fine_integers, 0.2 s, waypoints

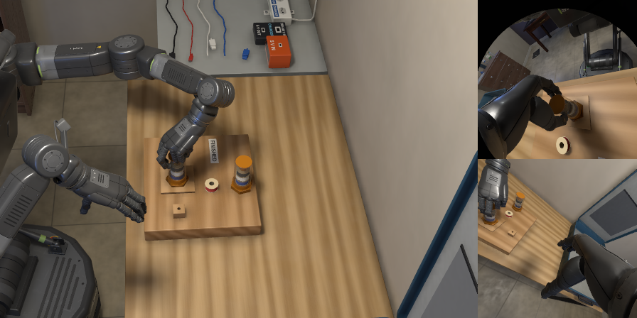R 461 -244 307, 0 0 -100, 99 17 0, 96, tips 15 -12 123, 21 106 124, 4 106 125, -13 107 122, -28 104 102. L 548 54 140, 0 -1 -100, 77 63 -1, 41, tips 16 -18 124, 24 -74 125, 6 -74 125, -10 -42 56, -22 -42 51. Camera 747 -1055 1467, -2 65 -76, 99 10 5
46086,-24384,30687,-20208,-24045,-57,9600,1496,-1203,12307,2111,10564,12424,395,10632,12533,-1254,10667,12163,-2814,10435,10223,54767,5403,13974,13437,28380,-113,4114,1574,-1805,12396,2354,-7396,12546,623,-7442,12496,-990,-4232,5614,-2173,-4198,5120

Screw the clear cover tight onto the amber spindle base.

46042,-24310,30740,-20209,-24048,-61,9600,1492,-1200,12307,2112,10562,12425,393,10631,12533,-1256,10666,12164,-2815,10434,10224,54748,5460,13915,15894,27103,46,2650,1645,-3305,12136,2257,-6559,12413,623,-6722,12305,-1004,-4220,5621,-2106,-4112,5195
